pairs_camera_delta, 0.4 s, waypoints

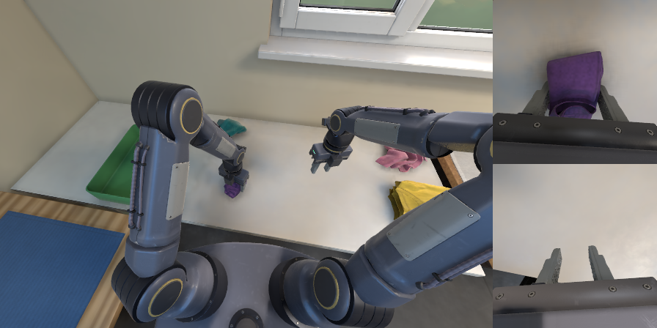R 262 17 667, 0 58 82, 99 -14 10, 39. L -48 90 805, 0 57 82, 88 39 -28, 64. Base. Head 3 55. Camera 727, 0 -57 -82

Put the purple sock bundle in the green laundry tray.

R: position x=+0 y=+0 z=+0 | L: position x=-1 y=+1 z=+0 rotation rx=-0.2 ry=-0.1 rz=+0.0 grip=-6 | base forward=+0 left=+0 turn_left=+0.0
